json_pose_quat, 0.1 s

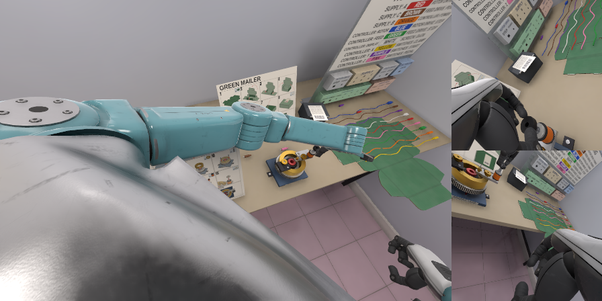R 340 -330 162, 0 0 -100, 98 20 0, 16, tips 16 25 107, 17 69 107, 6 43 74. L 574 -37 152, 0 0 -100, -93 -37 0, 9, tips 17 -30 107, 17 -66 108, 6 -43 74. Base. Head 39 58. Camera 86 43 672, 41 33 -85, 63 -78 0
{"right": {"position": [0.340, -0.330, 0.162], "rotation": [0.001, 0.633, 0.774, -0.002], "gripper": 0.016, "thumb": [0.016, 0.025, 0.107], "index": [0.017, 0.069, 0.107], "middle": [0.006, 0.043, 0.074]}, "left": {"position": [0.574, -0.037, 0.152], "rotation": [0.001, 0.829, -0.560, -0.001], "gripper": 0.009, "thumb": [0.017, -0.030, 0.107], "index": [0.017, -0.066, 0.108], "middle": [0.006, -0.043, 0.074]}, "base": [0.000, 0.000, 0.000], "head": [0.681, 1.017]}

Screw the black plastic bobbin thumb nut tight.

{"right": {"position": [0.340, -0.329, 0.162], "index": [0.018, 0.069, 0.107]}, "left": {"position": [0.574, -0.036, 0.152], "rotation": [-0.002, 0.788, -0.616, 0.000], "gripper": 0.010, "thumb": [0.018, -0.029, 0.106], "index": [0.018, -0.064, 0.107], "middle": [0.006, -0.044, 0.074]}}
